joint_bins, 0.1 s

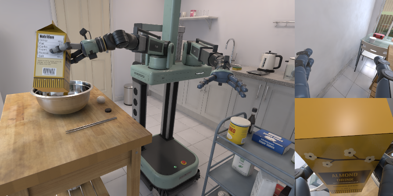R joints 59 98 59 119 49 4, 248 -806 288, -20 -94 -28, -82 32 -48, 88, tips 0 -53 146, 12 52 147, -12 52 147. L joints -35 87 133 61 -22 26, 642 -339 208, 56 -79 -23, -81 -58 0, 126, tips 0 75 146, 12 -74 146, -12 -74 147. Torso joints 684. Camera 985 -902 386, -77 53 -36, 56 83 5

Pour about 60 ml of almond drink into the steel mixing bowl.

128 128 128 128 128 128 147 128 128 128 128 128 128 128 128 128 128 128 128 128 128 128 255 128 128 128 128 128 128 128 128 128 128
